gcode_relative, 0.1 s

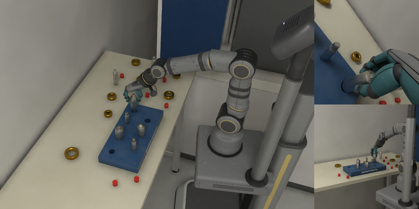R 459 -64 93, 0 -5 -100, 100 -7 1, 20, tips 12 22 105, 20 54 105, 4 55 106. Base. Camera 254 1010 1118, 7 -72 -69, -99 -12 2

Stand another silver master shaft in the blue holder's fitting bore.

G91 G1 X-0.2 Y0.1 Z-2.0 A0.0 B0.0 C0.0 S5.4
